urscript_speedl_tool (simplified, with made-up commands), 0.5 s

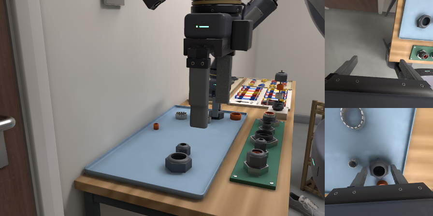R 192 313 1030, 0 100 0, 30 0 95, 61. L 68 114 400, 0 100 0, 41 0 91, 110. Base. Camera 1164, 0 28 96, 100 1 0

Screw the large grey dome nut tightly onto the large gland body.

right: speedl(in_tool([0.000, -0.001, 0.010, 0.00, 0.00, 0.00]), a=5)
right: rq_move(164)
left: speedl(in_tool([0.000, 0.000, 0.000, 0.00, 0.00, 0.00]), a=5)
left: rq_move(0)
set_base([0.000, 0.000, 0.000])
